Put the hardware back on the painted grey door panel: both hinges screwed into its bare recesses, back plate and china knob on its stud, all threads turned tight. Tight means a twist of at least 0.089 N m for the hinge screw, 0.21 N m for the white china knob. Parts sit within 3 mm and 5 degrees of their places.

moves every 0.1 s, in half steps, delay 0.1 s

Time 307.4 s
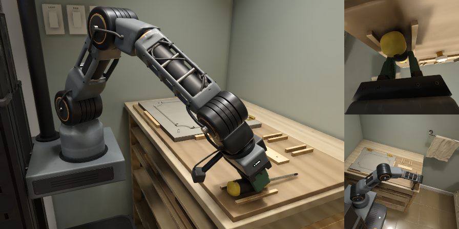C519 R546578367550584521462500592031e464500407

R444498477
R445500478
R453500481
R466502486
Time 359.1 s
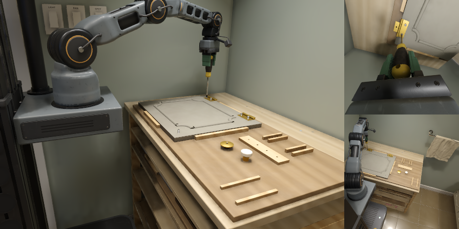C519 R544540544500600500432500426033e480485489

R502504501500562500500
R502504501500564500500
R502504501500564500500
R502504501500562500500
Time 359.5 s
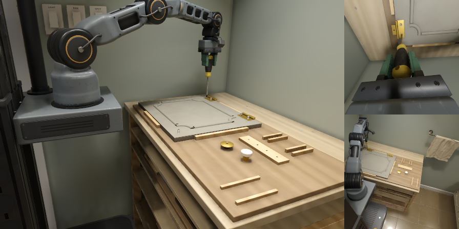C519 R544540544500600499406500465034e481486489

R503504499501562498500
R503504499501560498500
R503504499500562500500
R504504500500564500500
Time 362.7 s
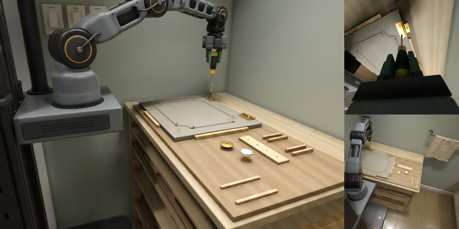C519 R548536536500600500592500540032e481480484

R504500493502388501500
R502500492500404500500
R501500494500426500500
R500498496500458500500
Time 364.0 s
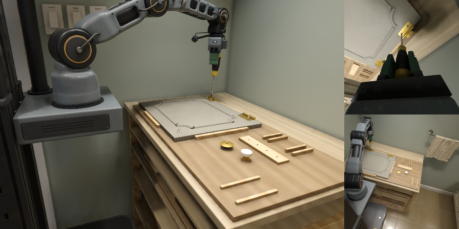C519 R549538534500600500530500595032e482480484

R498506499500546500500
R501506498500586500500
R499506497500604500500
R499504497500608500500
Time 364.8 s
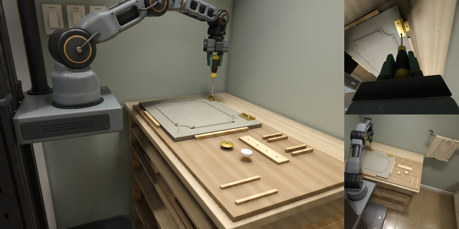C519 R548539533500600500600500503032e481479483

R498504499500608500500
R498504499498600499500
R498498499497564501500
R500492500499518502500
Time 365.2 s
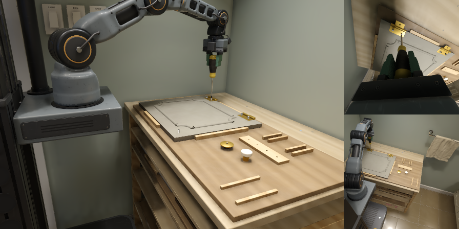C519 R548539533500600500575500434032e481478483

R501490498500466500500
R501494498500426500500
R503498499500404500500
R503500499502396501500
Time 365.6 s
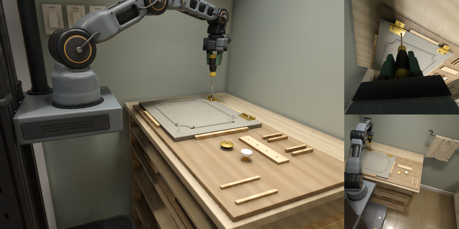C519 R548538533500600500593500463032e481479483

R502500501502394501500
R502498501502392501500
R503500502502392501500
R503500502500402500500
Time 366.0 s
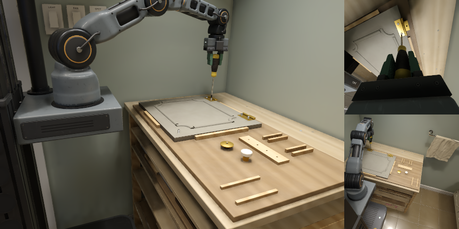C519 R549538533499600500591501542032e482480483

R502506501500438500500
R499512502
hold
R498504499500500500500
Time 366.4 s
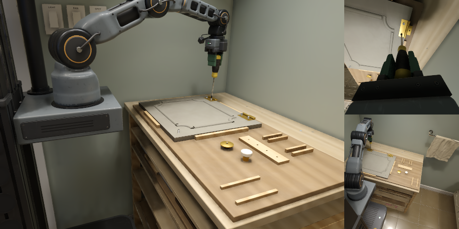C519 R549539534500600500569500572032e482480484

hold
R500504500
hold
hold
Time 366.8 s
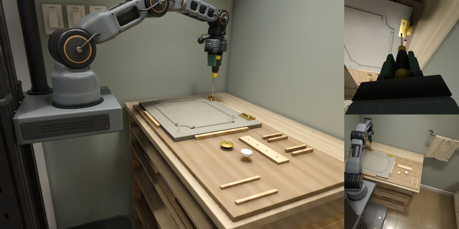C519 R549539534500600500569500572032e482480484

R498504499500548500500
R499504497500596500500
R498504499500612500500
R498504499498616499500
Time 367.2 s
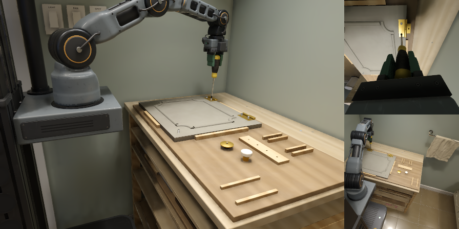C519 R549539533500600500594500535032e482479483

R497504498498614499500
R497504498498616499500
R498504499498616499500
R497504501497616501500
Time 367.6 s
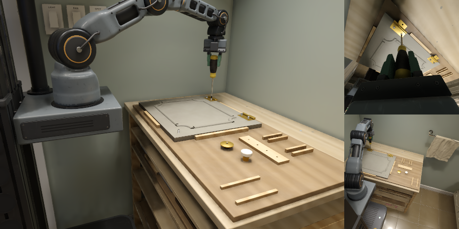C519 R548539533500600500582500443032e481478483

R497504501498616499500
R497504501498616499500
R497504501497614501500
R499504502497616501500
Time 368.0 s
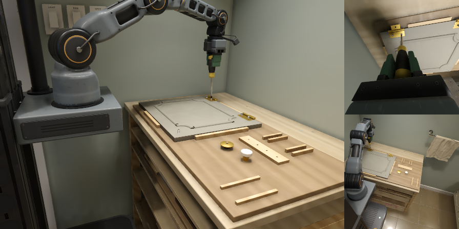C519 R548539534500600500522500402032e481478483

R499504502497616501500
R499504502497616501500
R499504502497616501500
R499504502498616499500
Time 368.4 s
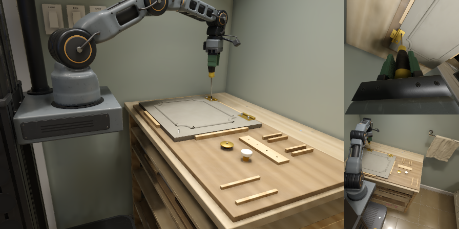C519 R548539534500600500440500420032e481479484

R500504500498614499500
R500504500499616502500
R502504501499614502500
R502504501497614501500
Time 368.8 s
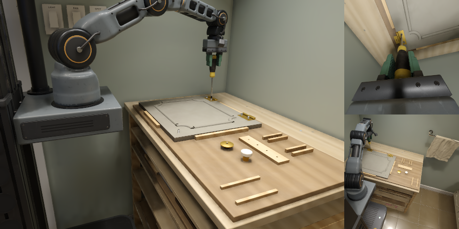C519 R548539535500600501400500493032e481480484

R500504500497616501500
R501504498500606500500
R500498500500568500500
R500492500499520502500
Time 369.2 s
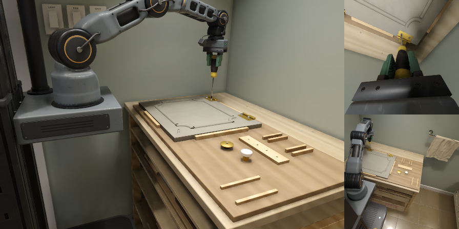C519 R549539535500600500424500565032e482480484

R497490501499466502500
R496494500502426501500
R497498501502402501500
R498500499502390501500
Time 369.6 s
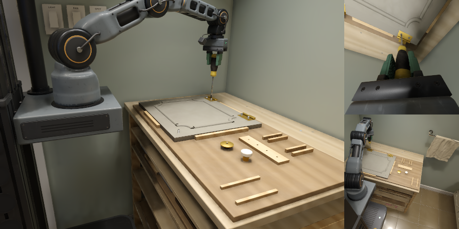C519 R548538535500600500407500537032e481480484

R498500499502386501500
R497498498502386501500
R497500498502386501500
R499500497502386501500
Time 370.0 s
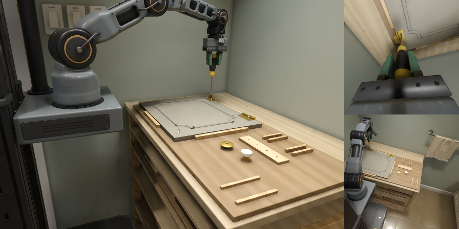C519 R548538534500600500412500453032e481479484

R499498497502386501500
R499498497500384500500
R500498496500386500500
R502500497502386501500
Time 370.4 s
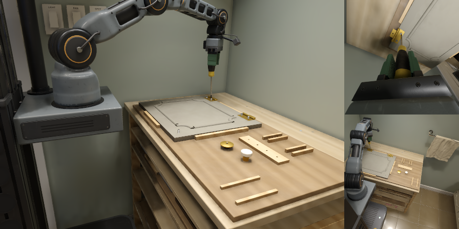C519 R548538534500600500479500402032e481478483

R502500497502386501500
R501500498502386501500
R501500498500386500500
R504500498500386500500
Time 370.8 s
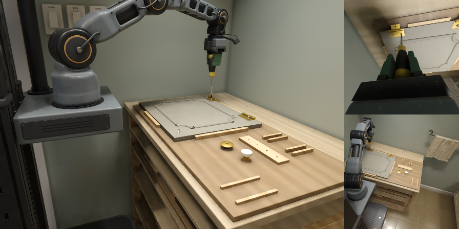C519 R548538533500600500561500421032e481478483

R503498499502384501500
R503500499502384501500
R503500499500384500500
R503498502500386500500
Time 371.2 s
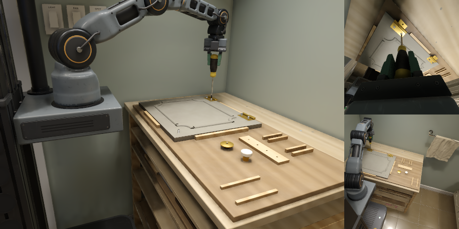C519 R549538533500600500600500496032e481479483

R502498504502384501500
R501502503502392501500
R500506500500434500500
R500510500500476500500
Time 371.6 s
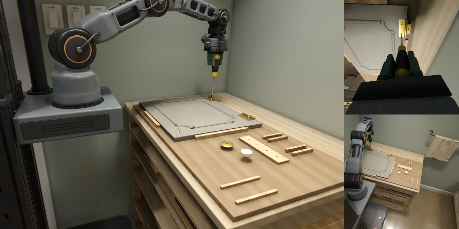C519 R549538534500600500573500569032e482480484

R500508500
R500504500
hold
hold
R498504499500548500500
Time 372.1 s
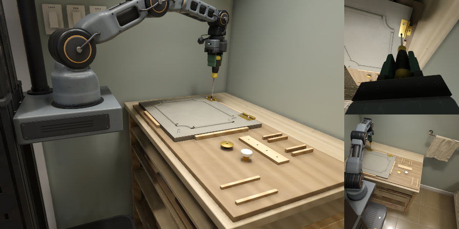C519 R549539534500600500569500572032e482480484

R499504497500596500500
R499504497500612500500
R498504499498614499500
R498504499498616499500
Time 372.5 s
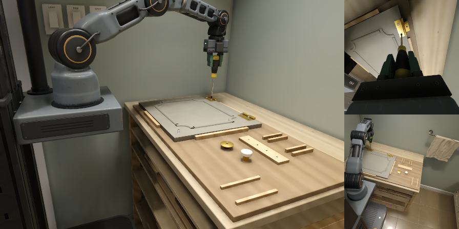C519 R549539533500600500600500503032e482479483

R498504499498614499500
R498504499498616499500
R497504501498616499500
R497504501498614499500
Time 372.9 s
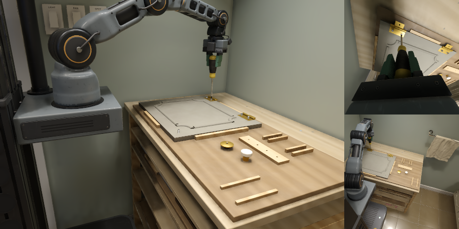C519 R548539534500600500568500427032e481478483

R497504501498614499500
R497504501497616501500
R499504502499616502500
R499504502499616502500
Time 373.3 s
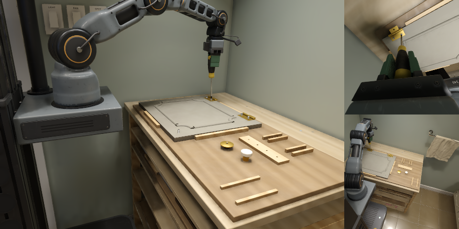C519 R548539534500600500489500401032e481478483

R499504502497614501500
R499504502497614501500
R499504502498614499500
R500504500498616499500
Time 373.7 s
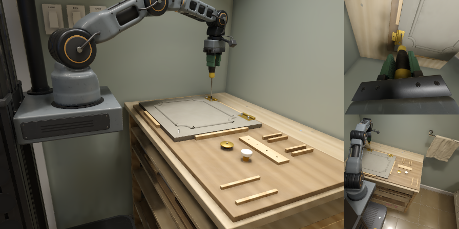C519 R548539535500600500418501443032e481479484

R502504501499614502500
R502504501499614502500
R500504500497614501500
R500504500498616499500
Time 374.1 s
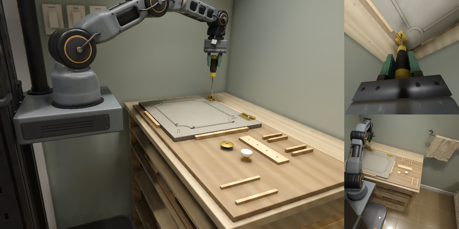C519 R548539535500600500403500524032e482480484

R501504498500608500500
R500498500499568502500
R500492500499520502500
R497490501499466502500
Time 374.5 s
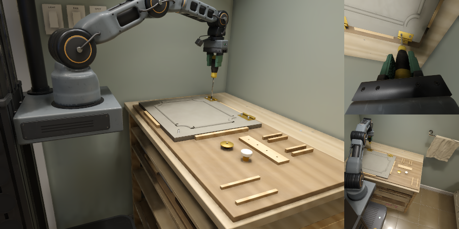C519 R549539535500600500426500568032e482480484

R496494500502426501500
R497500501502402501500
R498498499502392501500
R498498499502386501500
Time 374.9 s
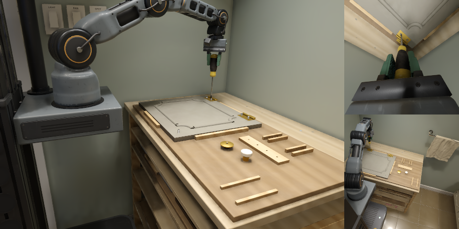C519 R548538535500600500400500507032e481480484

R498500499502384501500
R497500498502384501500
R498500496502386501500
R500498496502386501500
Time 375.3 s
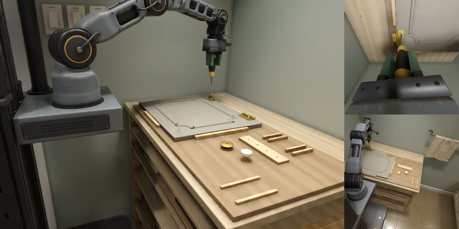C519 R548538534500600500431500427032e481479484

R499498497500386500500
R499498497500384500500
R499500497502384501500
R502500497502386501500
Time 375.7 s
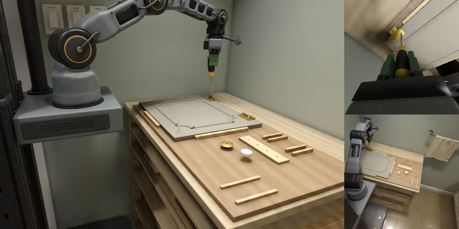C519 R548538534500600500512500401032e481478483

R504500498502386501500
R504500498502386501500
R503500499500386500500
R503498499500386500500
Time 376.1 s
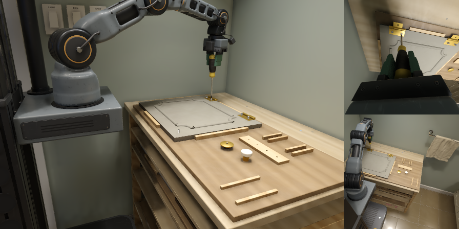C519 R548538533500600500584500445032e481478483

R503498499502386501500
R503500499502386501500
R502500501502384501500
R501500503500384500500
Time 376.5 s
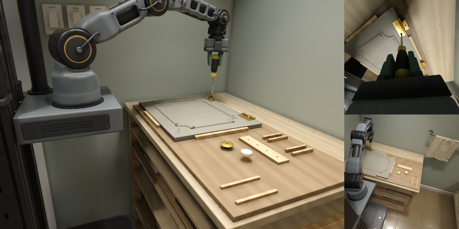C519 R549538533499600500596500528032e482479483

R502500501500392500500
R502506501500434500500
R500512500
R500508500500496500500
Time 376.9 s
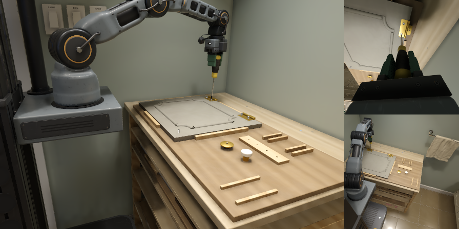C519 R549539534500600500569500572032e482480484

hold
R500504500
hold
R500504500500510500500
R499504497500548500500
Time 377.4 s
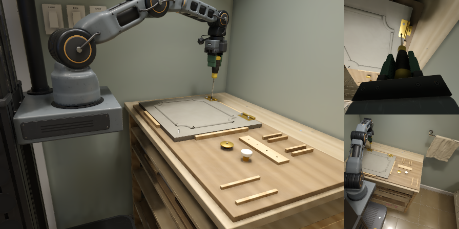C519 R549539534500600500570500572032e482480484

R499504497500590500500
R498504499500610500500
R498504499498614499500
R497504498498616499500
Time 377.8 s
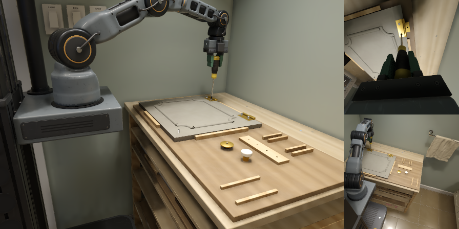C519 R549540533500600500599500515032e482479483

R497504498498616499500
R498504499498614499500
R497504501497616501500
R497504501497616501500
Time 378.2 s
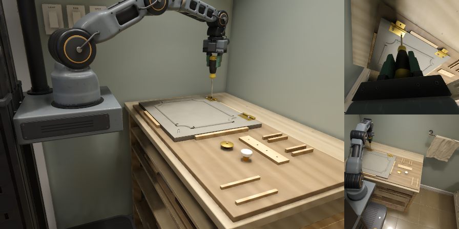C519 R548540533500600500576500435032e481479483

R497504501498616499500
R497504501498614499500
R499504502497614501500
R499504502497616501500
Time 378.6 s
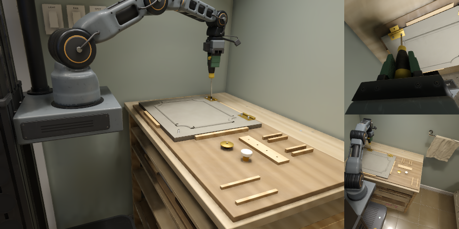C519 R548540534500600500500500400032e481479483

R499504502498614499500
R499504502498616499500
R500504500499614502500
R500504500499614502500
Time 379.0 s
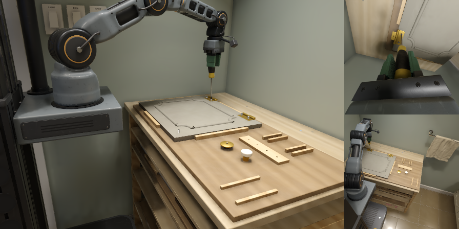C519 R548540535500600500425500434032e481479484

R500504500497616501500
R501504503497614501500
R502504501497616501500
R501504498499614502500
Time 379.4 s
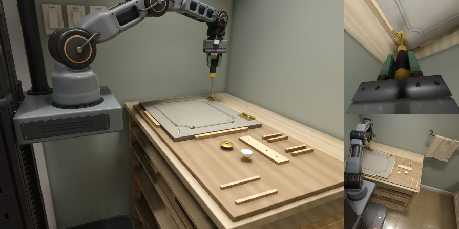C519 R548540535500600500401500514032e482480484

R501502498500608500500
R500498500499568502500
R499492502499518502500
R497490501500466500500
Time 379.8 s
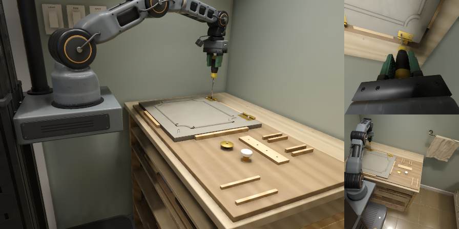C519 R549540535500600500427500568032e482481484

R496492500502426501500
R497498501502402501500
R498500499502390501500
R497500498502386501500
